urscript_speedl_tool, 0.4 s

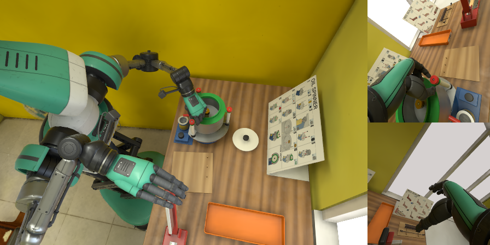R -92 558 148, 46 87 -19, 80 -50 -33, 96, tips 15 -12 123, 21 106 124, 4 106 125, -13 107 122, -28 104 102. L -26 897 528, 0 100 0, -56 0 83, 15, tips 15 -26 124, 15 -69 126, 6 -43 72, -10 -41 64, -22 -40 56. Base. Camera 1129, -7 86 50, 100 8 0

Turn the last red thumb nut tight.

speedl(in_tool([0.000, 0.000, 0.000, 0.00, 0.00, 0.00]), a=5) # right
rq_move(0) # right
set_thumb([0.000, 0.000, 0.000]) # right
set_index([0.000, 0.000, 0.000]) # right
set_middle([0.000, 0.000, 0.000]) # right
set_ring([0.000, 0.000, 0.000]) # right
set_little([0.000, 0.000, 0.000]) # right
speedl(in_tool([0.040, 0.027, 0.000, 0.00, 0.00, 0.00]), a=5) # left
rq_move(213) # left
set_thumb([0.001, 0.003, 0.000]) # left
set_index([0.000, 0.000, 0.000]) # left
set_middle([0.000, 0.001, 0.002]) # left
set_ring([0.000, -0.001, 0.006]) # left
set_little([0.000, 0.000, 0.006]) # left
set_base([0.000, 0.000, 0.000])
